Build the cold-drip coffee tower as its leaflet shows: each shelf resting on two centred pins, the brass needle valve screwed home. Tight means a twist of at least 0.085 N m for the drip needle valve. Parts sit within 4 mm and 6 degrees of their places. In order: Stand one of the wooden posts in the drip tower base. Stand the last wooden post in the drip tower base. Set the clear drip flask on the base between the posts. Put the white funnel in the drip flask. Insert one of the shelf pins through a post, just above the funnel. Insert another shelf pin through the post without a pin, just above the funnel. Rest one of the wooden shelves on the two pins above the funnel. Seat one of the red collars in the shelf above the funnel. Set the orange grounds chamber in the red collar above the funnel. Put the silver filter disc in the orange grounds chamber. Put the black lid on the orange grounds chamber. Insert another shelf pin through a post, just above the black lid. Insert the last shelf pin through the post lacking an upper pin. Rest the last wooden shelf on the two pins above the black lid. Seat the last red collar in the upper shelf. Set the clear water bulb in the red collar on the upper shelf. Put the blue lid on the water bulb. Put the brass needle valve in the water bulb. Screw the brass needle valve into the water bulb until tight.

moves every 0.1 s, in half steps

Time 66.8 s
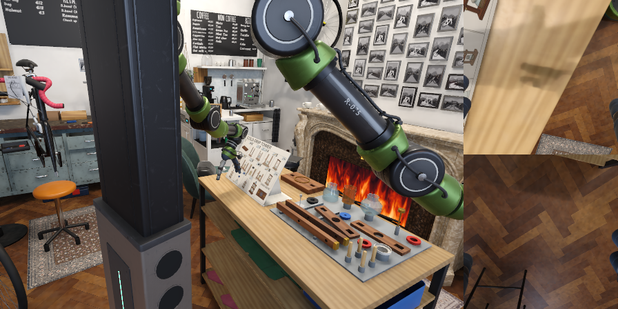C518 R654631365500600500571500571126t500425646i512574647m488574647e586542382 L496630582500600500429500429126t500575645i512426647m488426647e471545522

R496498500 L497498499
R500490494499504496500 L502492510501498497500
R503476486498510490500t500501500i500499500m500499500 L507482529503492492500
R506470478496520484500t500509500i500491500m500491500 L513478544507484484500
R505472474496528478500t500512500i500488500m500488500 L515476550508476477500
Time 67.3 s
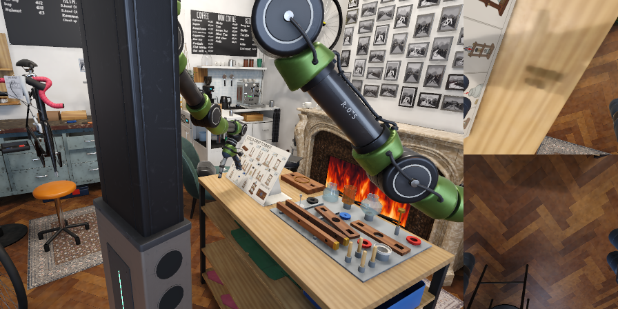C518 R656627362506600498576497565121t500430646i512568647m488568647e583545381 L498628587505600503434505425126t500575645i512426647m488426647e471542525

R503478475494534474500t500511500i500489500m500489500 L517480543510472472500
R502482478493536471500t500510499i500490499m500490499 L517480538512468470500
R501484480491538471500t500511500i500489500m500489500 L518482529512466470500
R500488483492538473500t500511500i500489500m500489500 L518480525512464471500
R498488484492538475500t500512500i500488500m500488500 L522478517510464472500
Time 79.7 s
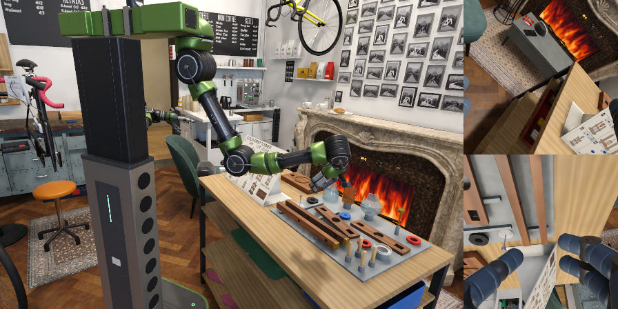C518 R586606491476587544412499453033t500475646i512524647m488524647e507579490 L424590684573552544568444453126t500575645i512426647m488426647e366587584

R497550499e500552500 L496550500e501552502
R497550499e500552500 L496550500e500552500
R497550499e500552500 L497552499e500552500
R497550499e500552500 L497552499e500552500
R497548499e500552500 L497550499e500552500
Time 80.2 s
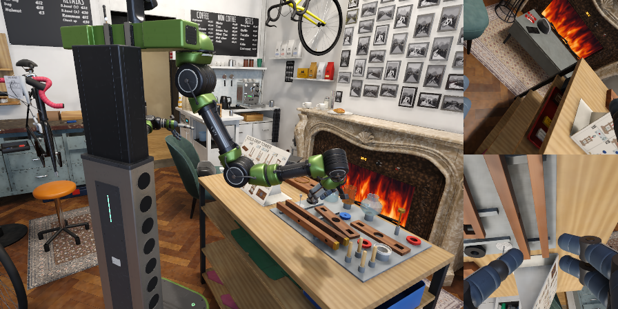C518 R586618491476587544412499453033t500475646i512524647m488524647e507590490 L423601684573552544568444453126t500575645i512426647m488426647e366598584

R497550499e500552500 L497550499e500552500
R497548499e500552500 L497550499e501552502
R497550499e500552500 L497550499e501552502
R497550499e500552500 L497550499e500552500
R497546499e500552500 L497548499e501552502
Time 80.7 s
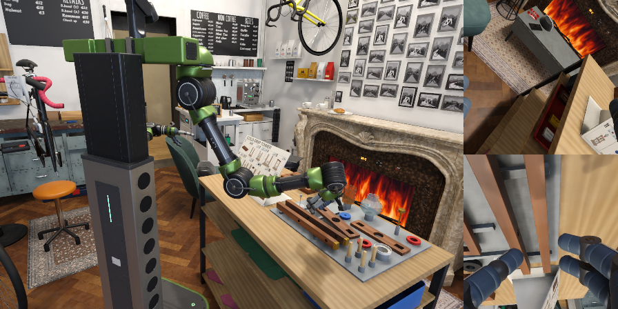C518 R586629491476587544412499453033t500475646i512524647m488524647e507602490 L424613684573552544568444453126t500575645i512426647m488426647e366610584

R497538499e502550499 L497540499e501552504
R497526499e502540499 L497528499e500540504
hold
hold
hold
hold
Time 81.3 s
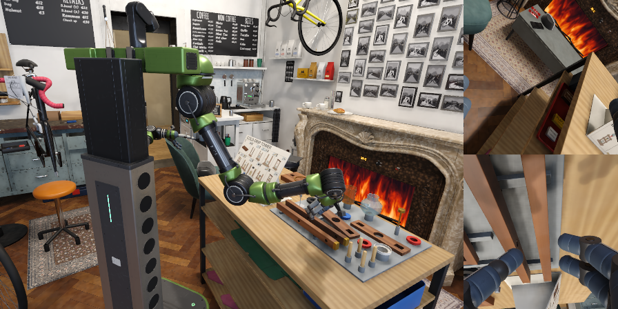C518 R586633491476587544412499453033t500475646i512524647m488524647e507609490 L424617684573552544568444453126t500575645i512426647m488426647e366617584

L500494494496502495500
L504488488490504491500
L506478478483506485500
L509472473477508481500
L510466466473510476500
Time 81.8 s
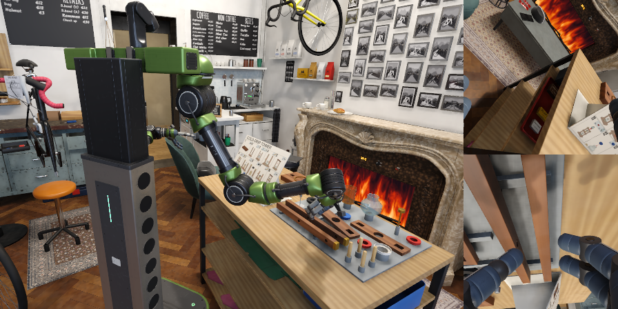C518 R586634491476587544412499453033t500475646i512524647m488524647e507609490 L425614681578550537563436456126t500575645i512426647m488426647e366617584

L512464465473512474500
L512466465473512476500
L512470470476510477500
L509476475480508482500
L505482481486506486500
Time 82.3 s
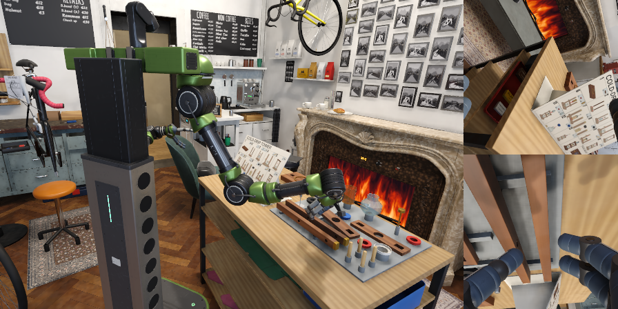C518 R586634491476587544412499453033t500475646i512524647m488524647e507609490 L428607674588542522547419466126t500575645i512426647m488426647e366617584

L502490488
hold
hold
hold
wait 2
R496516501
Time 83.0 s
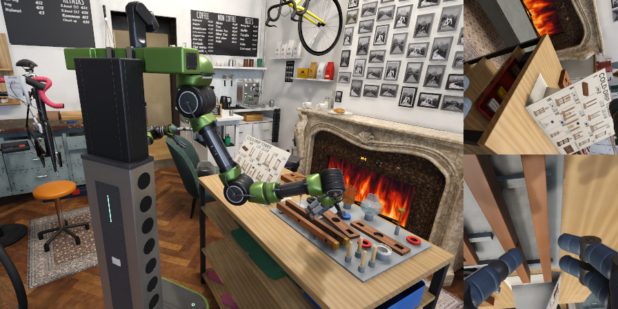C518 R586634491476587544412499453033t500475646i512524647m488524647e507609490 L429606673590540519544416468126t500575645i512426647m488426647e366617584

R494532502 L497498499
R493546505500498500500
R493552505
R495550504
R496544501t500505500i500496500m500496500
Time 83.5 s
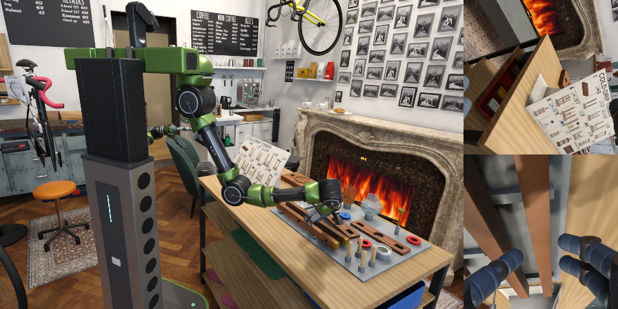C518 R585644492475587544412499452033t500475646i512524647m488524647e505610491 L429606673590540519544416468126t500575645i512426647m488426647e366617584

R497538499500500500500i500495500m500495500
R497532499t500506500
R497522499t500506500i500495500m500495500
R497510499t500505500i500495500m500495500
Rt500506500i500495500m500495500
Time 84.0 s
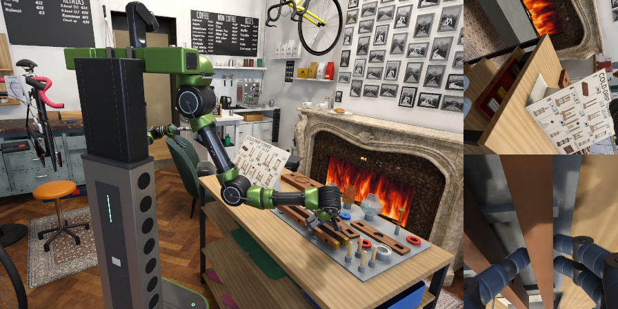C518 R585649492475586544412499452018t500483646i512518647m488518647e504610491 L429606673590540519544416468126t500575645i512426647m488426647e366617584

Rt500503500i500499500m500499500
Rt500510496i500493498m500493498
Rt500519490i500486494m500486494
Rt500526486i500479491m500479491
Rt500524487
Ri500479491m500479491
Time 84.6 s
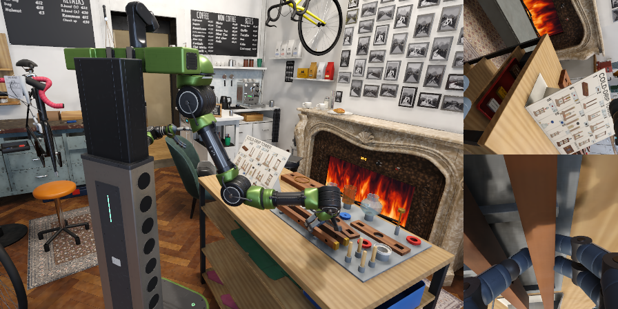C518 R585650492475587543412499452014t500486644i512517646m488517646e504611491 L429606673590540519544416468126t500575645i512426647m488426647e366617584

hold
hold
R497476499
R497456499
R499438498
R501430497497500499500
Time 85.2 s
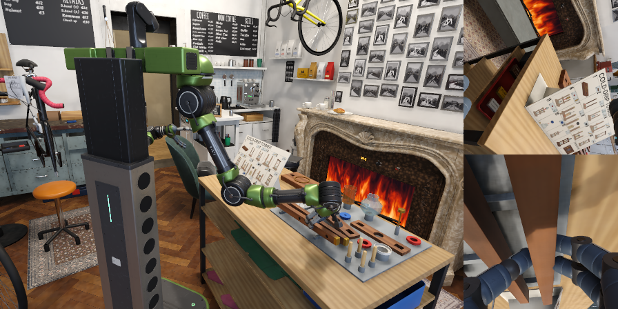C518 R585644492475587543412499452014t500486644i512517646m488517647e505610491 L429606673590540519544416468126t500575645i512426647m488426647e366617584

R512414491492504497500
R526404483484508493500
R544400474475514486500
R558406466469516482500
R568412460464518480500
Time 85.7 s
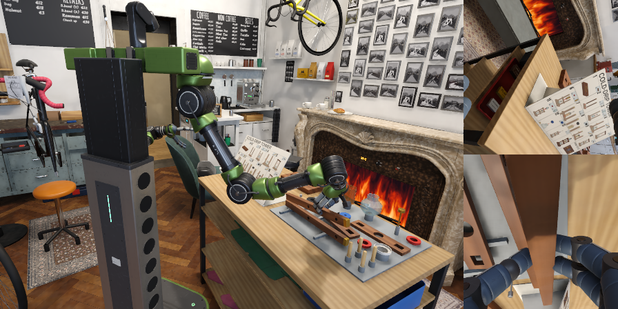C518 R592625488484593532409499459014t500486644i512517646m488517647e511607490 L429606673590540519544416468126t500575645i512426647m488426647e366617584

R574418458462520481500
R577422456462520481500
R580426458462520481500
R582428457460518481500
R584430456460518479500
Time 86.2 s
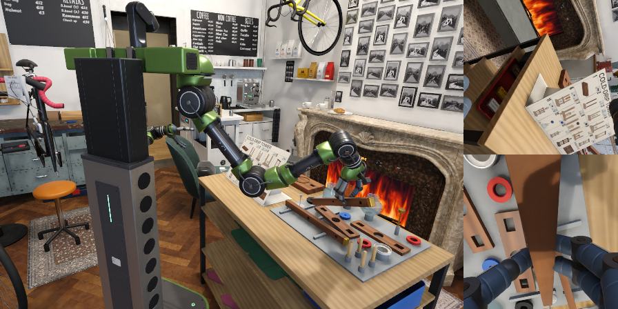C518 R610609478501600506404502472014t500486644i512517646m488517647e522599490 L429606673590540519544416468126t500575645i512426647m488426647e366617584

R584430456460518481500
R580430458465518482500
R570436464473512485500
R553446470483508490500
R531466481t500522489m500478490
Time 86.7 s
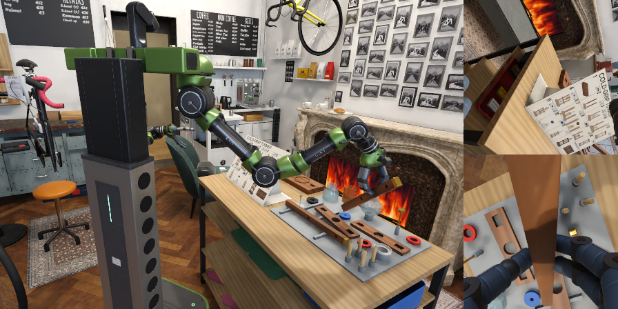C518 R627596469512598482402508482014t500486644i512517646m488517647e533589492 L429606673590540519544416468126t500575645i512426647m488426647e366617584

R513482489
hold
hold
hold
B501501500
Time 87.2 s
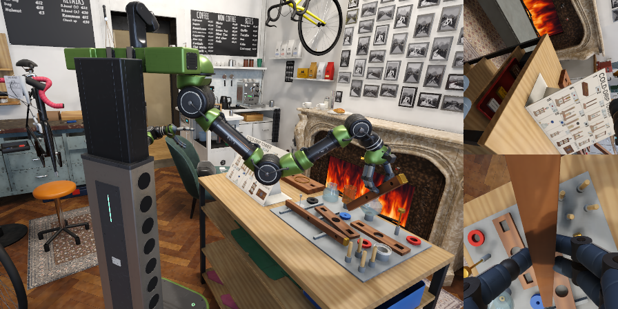C518 R629594468512597480402509482014t500486644i512517646m488517646e534588492 L429606673590540519544416468126t500575645i512426647m488426647e366617584

B504505504
B510513512
B518524520
B525533527
R492490512 B530540533
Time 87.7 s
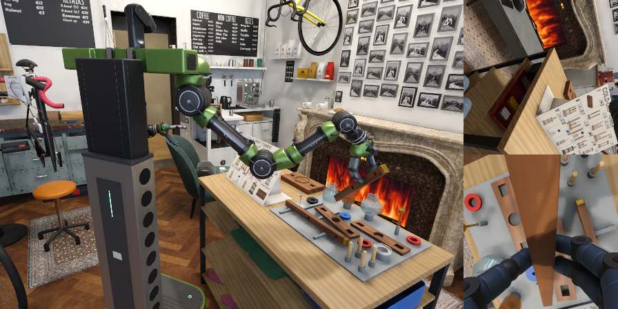C518 R625594496514597482403509475014t500486644i512517646m488517646e530588510 L411605687588540526546416471126t500575645i512426647m488426647e357617592

B534546538
B536550541
B537551542
B537550541
B535548539
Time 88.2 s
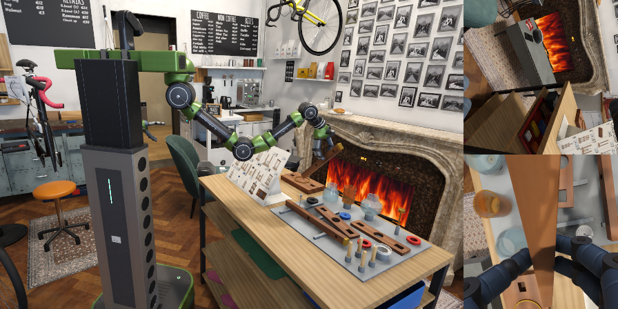C518 R608594560517597484408509461014t500486644i512517646m488517646e512588558 L367606715583540539550416478126t500575645i512426647m488426647e329617613

B531543536
B527536531
B521528524
L502496495500500500500 B514519516
B507509508
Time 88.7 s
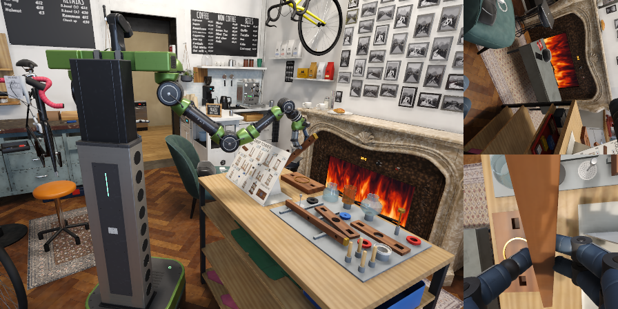C518 R593593596518597485412509453014t500486644i512517646m488517646e496588588 L339606728579540546552416483126t500575645i512426647m488426647e308617623

hold
hold
hold
hold
hold
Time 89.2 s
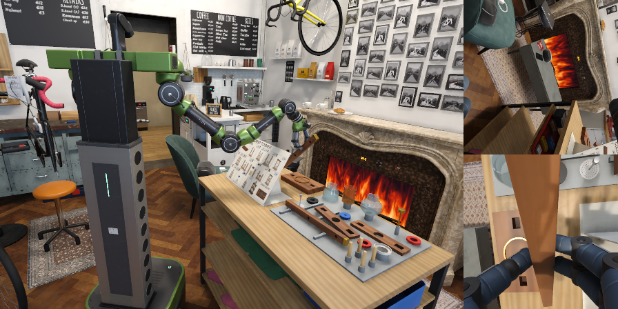C518 R594594596518597485413509452014t500486644i512517646m488517646e496588589 L339606728579540546552416483126t500575645i512426647m488426647e308617624

hold
R497496497
hold
hold
hold
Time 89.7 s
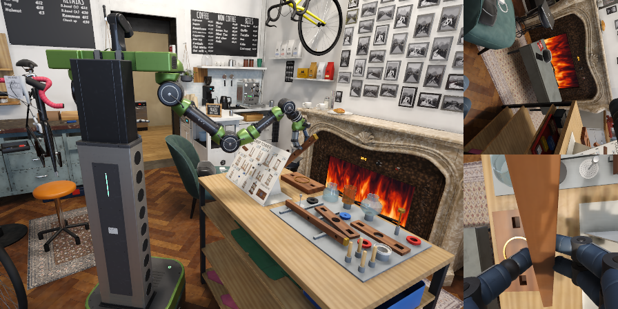C518 R594594596518597485413509452014t500486644i512517646m488517646e496588589 L339606728579540546552416483126t500575645i512426647m488426647e308617624

hold
R507492497494502496500t500521490i500478490m500477489
R520488492486504491500
R529482491477506485500
R530482490470508479500
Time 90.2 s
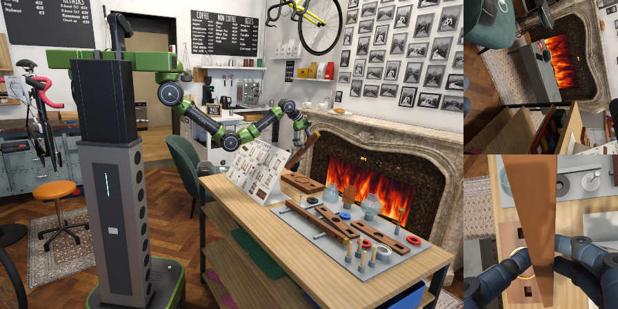C518 R597592595522595478412509453014t500486645i512516646m488517646e497587591 L339606728579540546552416483126t500575645i512426647m488426647e308617624

R529482493467510477500
R529482491466510475500
R527484492466510475500
R527490492466510475500
R528498493466510475500
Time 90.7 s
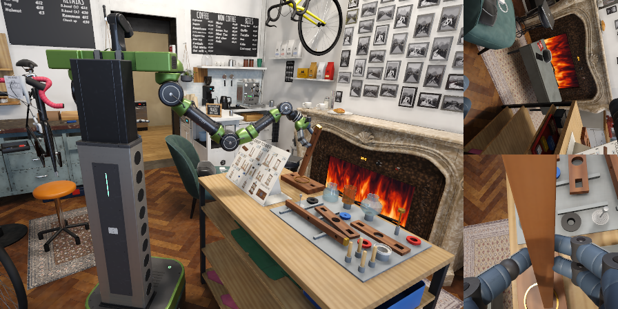C518 R605589593536580452411515458014t500486645i512516646m488517646e495588597 L339606728579540546552416483126t500575645i512426647m488426647e308617624

R526506494466510475500
R522514496470508479500
R514520497476506484500
R507520497487504488500
R501520497
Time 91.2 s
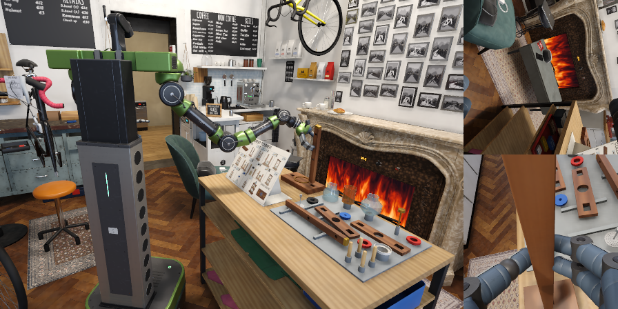C518 R609593592543565437411519459014t500486645i512516646m488517646e492590600 L339606728579540546552416483126t500575645i512426647m488426647e308617624

R499512496
R497506497
hold
hold
hold
R496504501497500499500
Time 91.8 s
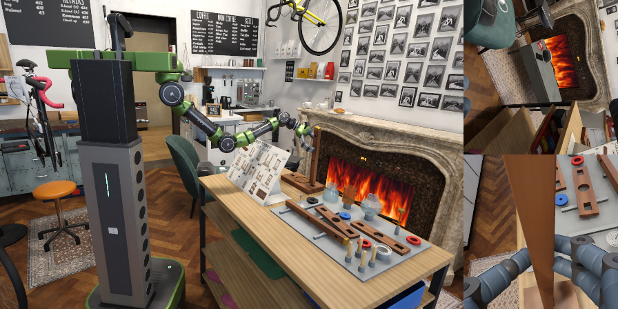C518 R609594592543564436411520459014t500486645i512516646m488517646e491591600 L339606728579540546552416483126t500575645i512426647m488426647e308617624

R495510504496502500500
R494512502
R496508500497502499500
R495504493
R494500491
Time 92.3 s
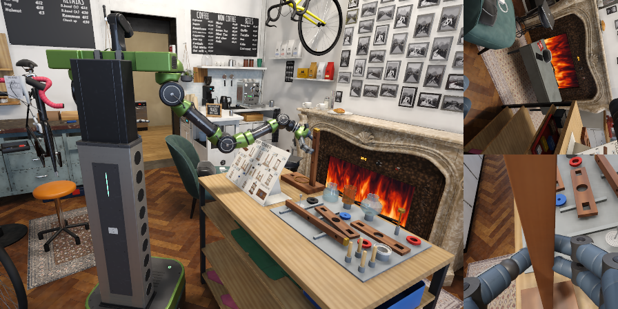C518 R609597592542563434410519460014t500486645i512516646m488517646e490592600 L339606728579540546552416483126t500575645i512426647m488426647e308617624

R498498494496500500500
R502496506493500503500
R511494522485498506500
R516494535482498509500
R519496542478498511500
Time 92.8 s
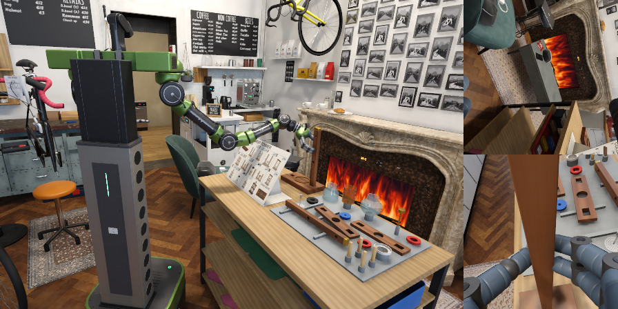C518 R611597596541558429410512458014t500486645i512516646m488516646e492589603 L339606728579540546552416483126t500575645i512426647m488426647e308617624

R519498542478498511500
R520500544478498511500
R518502540480498510500
R513506532486500508500
R506510519
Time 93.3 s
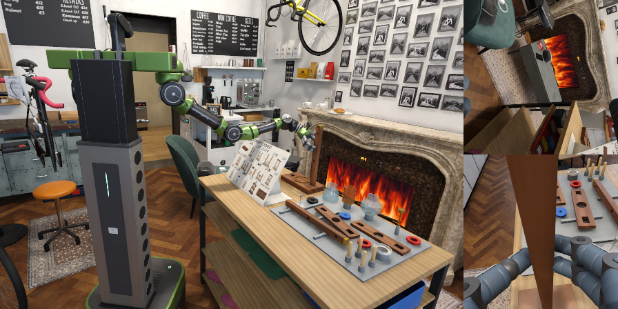C518 R615598604537550422410499457014t500486645i512516646m488516646e498579610 L339606728579540546552416483126t500575645i512426647m488426647e308617624

R501514508
R499516503
R498516501500498500500
R497518499
R496512500
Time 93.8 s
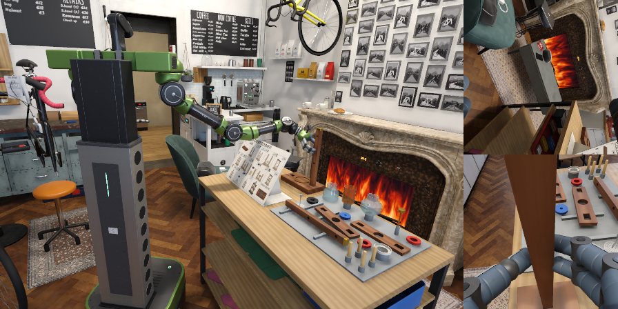C518 R616602605537550422410499456014t500486645i512516646m488516646e498578611 L339606728579540546552416483126t500575645i512426647m488426647e308617624

hold
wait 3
Rt500511496i500489496m500489496
R497502497502502499500t500501500i500499500m500499500
Rt500499500i500501500m500501500
R497502497500500500500t500498500i500503500m500503500
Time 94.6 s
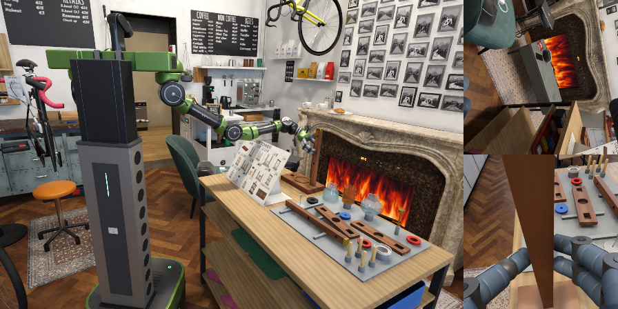C518 R616602605537550422410499457017t500484645i512518646m488518646e498578611 L339606728579540546552416483126t500575645i512426647m488426647e308617624

Rt500497500i500504500m500503500
R497498499t500492500i500507500m500507500
R490486513t500492500i500505500
R481476529503500501500m500503500
R468464539509500505500m500501500
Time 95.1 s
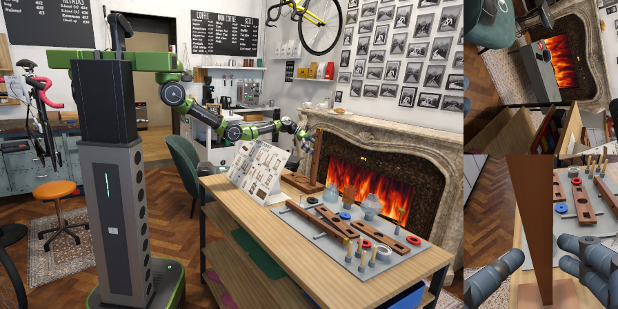C518 R615602607537550422410499456031t500476645i512524646m488524646e497579612 L339606728579540546552416483126t500575645i512426647m488426647e308617624

R457458539516500509500
R448454527527500513500
R443454514536500516500
R442456499542500520500
R440460489543500522500
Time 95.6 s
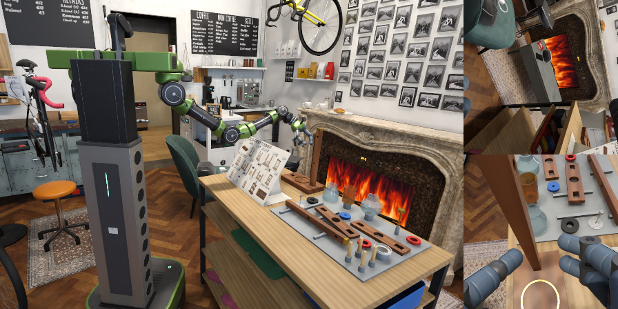C518 R604593613532568434410499456033t500474645i512524646m488524646e495583611 L339606728579540546552416483126t500575645i512426647m488426647e308617624

R439462481543500522500
R437464478542500520500
R438466473542500520500
R436468469543502522500
R438468469543502522500
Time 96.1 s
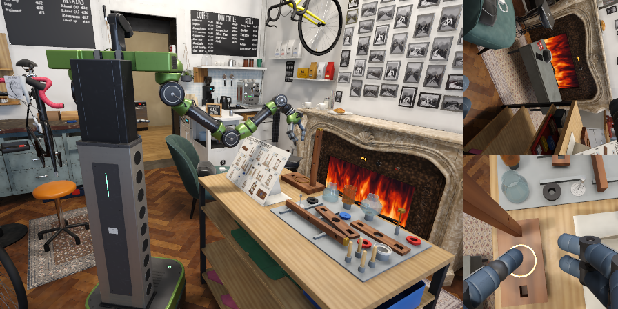C518 R592587610522587457411500455033t500474645i512524646m488524646e495585604 L339606728579540546552416483126t500575645i512426647m488426647e308617624

R439468470540502521500
R438468475534500516500
R442470480524500512500
R460480486514500507500
R477488492
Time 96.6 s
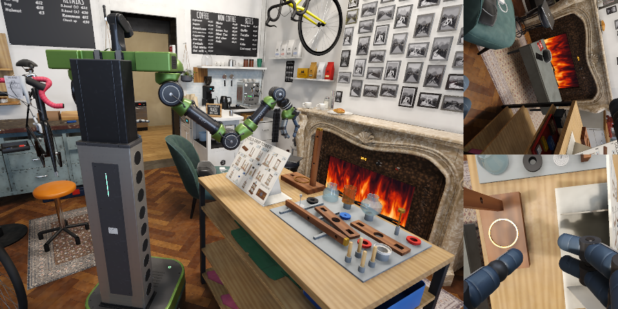C518 R579581606511598481411501455033t500474645i512524646m488524646e496586597 L339606728579540546552416483126t500575645i512426647m488426647e308617624

R491496495
hold
hold
hold
B498498498
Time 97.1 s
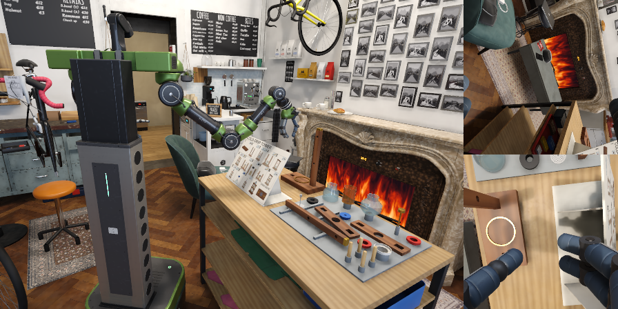C518 R578580606510598481411500455033t500474645i512524646m488524646e496586596 L339606728579540546552416483126t500575645i512426647m488426647e308617624

B492491492
B484482484
B475474476
B468466469
B462460464
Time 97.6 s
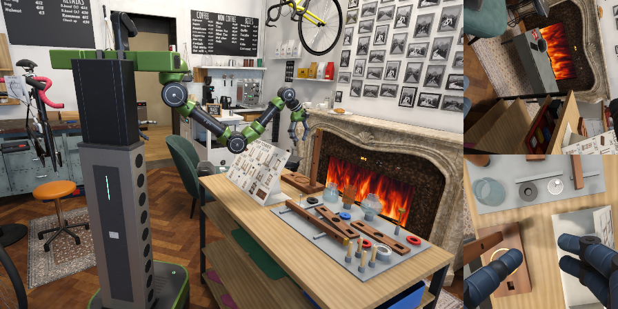C518 R589580579508598480408500462033t500474645i512524646m488524646e507586575 L359606718582540540550416480126t500575645i512426647m488426647e321617616

B458456460
B456455458
B457455458
B459458459
B462461463
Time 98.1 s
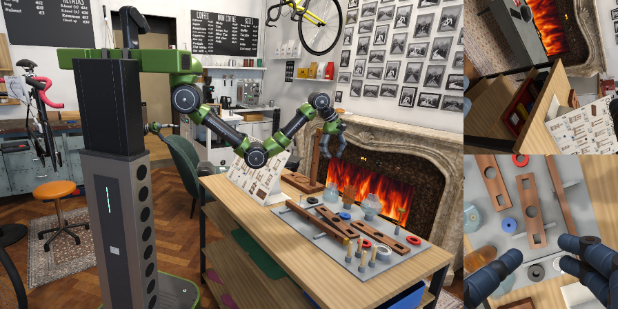C518 R608581516505598480403500477033t500474645i512524646m488524646e526586526 L403605690588540527547416472126t500575645i512426647m488426647e348617596

B468466468
B475473475
B483481482
B491490491
hold
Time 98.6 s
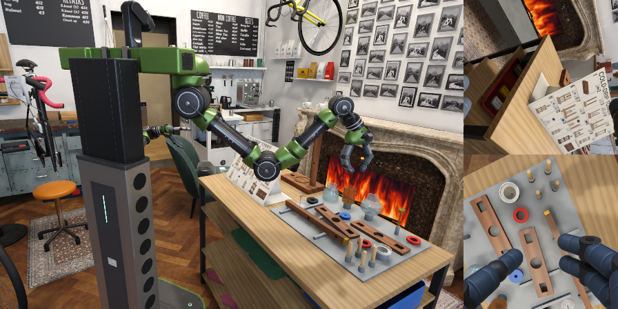C518 R614581481503598480401500485033t500474645i512524646m488524646e533586499 L424605672590540520544416468126t500575645i512426647m488426647e362617583

hold
hold
hold
hold
hold
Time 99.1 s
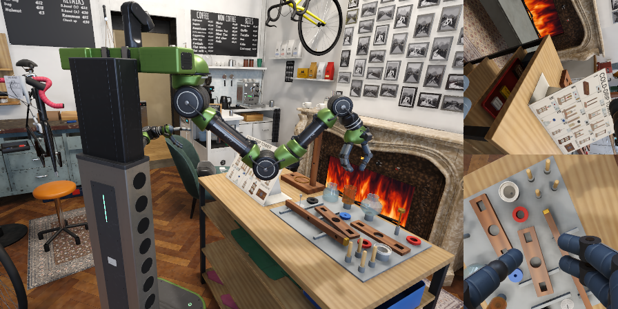C518 R613580483503598479401500485033t500474645i512524646m488524646e533586499 L423606673590540520544416468126t500575645i512426647m488426647e362617583

hold
hold
hold
hold
hold
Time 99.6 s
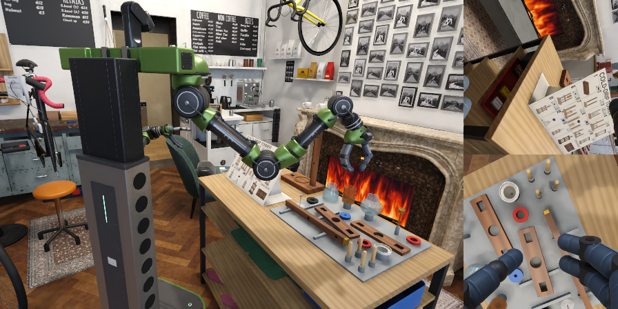C518 R613580483503598479401500485033t500474645i512524646m488524646e533586499 L424606673590540520544416468126t500575645i512426647m488426647e362617583

R497502499
R491520506504498500500
R484542513510496503500
R477560518520492507500
R473568519528490510500
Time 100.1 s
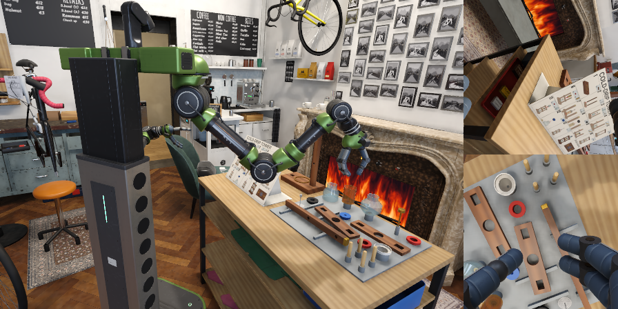C518 R611586484502599484402499483033t500474645i512524646m488524646e530589498 L424606673590540520544416468126t500575645i512426647m488426647e362617583

R471572518535488512500
R471572520537486513500
R471572520539486512500
R472570522539486512500
R472570522540486514500
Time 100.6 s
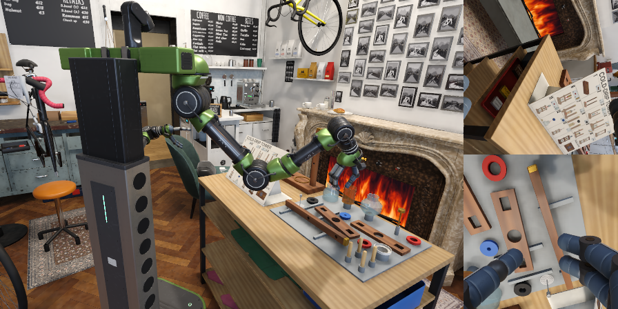C518 R606601489494599508404496473033t500474645i512524646m488524646e523595494 L424606673590540520544416468126t500575645i512426647m488426647e362617583

R472572522540486514500
R474572521539486512500
R474574521539486512500
R476574520539486512500
R477576518539488512500
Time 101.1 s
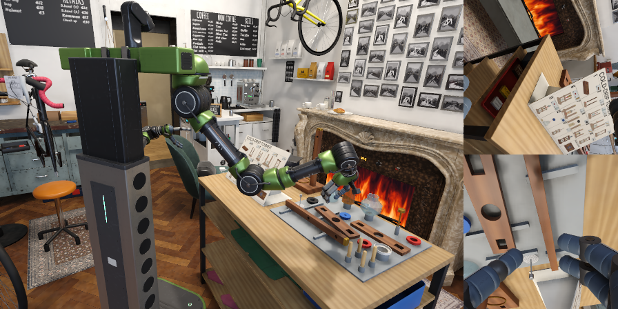C518 R600619495480590537408496461033t500474645i512524646m488524646e518599490 L424606673590540520544416468126t500575645i512426647m488426647e362617583

R479578517539488512500
R481580516537488511500
R485574512527492509500
R488564509517494506500
R493540503
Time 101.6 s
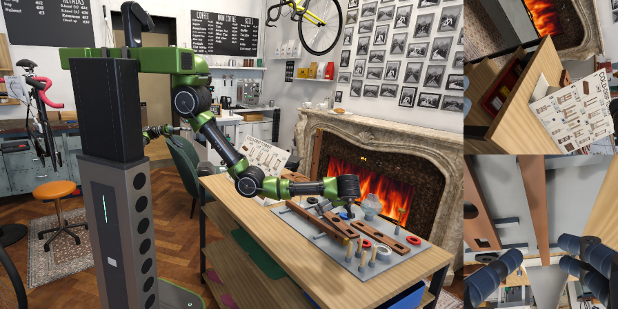C518 R597635499469577556412498453033t500474645i512524646m488524646e517599488 L424606673590540520544416468126t500575645i512426647m488426647e362617583

hold
R497504499
hold
hold
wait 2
R497516499
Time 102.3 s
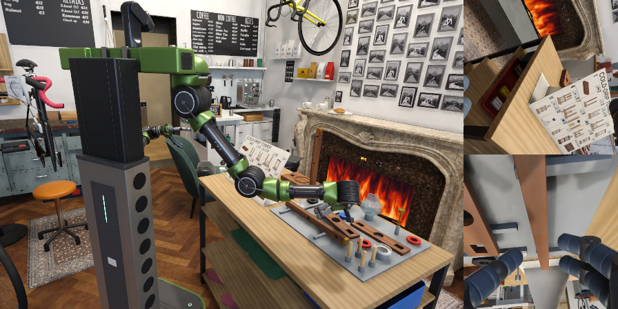C518 R596638499468576556412499452033t500474645i512524646m488524646e517599488 L424606673590540520544416468126t500575645i512426647m488426647e362617583

R500534500
R500548500502502499500
R500548500t500504500i500496500m500496500
R497544499
R497536499499500498500t500504500i500496500m500495500
